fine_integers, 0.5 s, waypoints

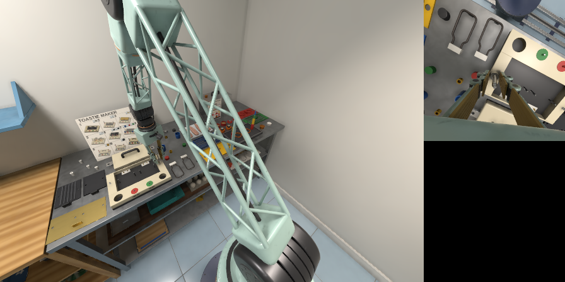R 745 84 81, 0 0 -100, -32 95 0, 32. Base. Camera 49 161 743, 63 -44 -64, -57 -82 0
74535,8437,8131,-5058,31001,-3,3230,0,0,0

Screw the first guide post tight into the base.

74511,8461,8059,-9640,29898,-17,3233,-2,-17,2
